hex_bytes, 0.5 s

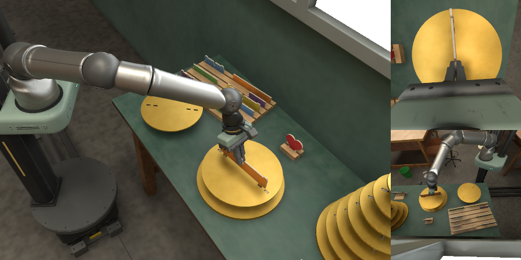R 150 943 687, 22 94 -26, -76 0 -65, 4. Base. Camera 1054, 0 76 65, 100 0 0

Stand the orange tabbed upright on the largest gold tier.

7F87FA83D7E48027D8FFF800800800
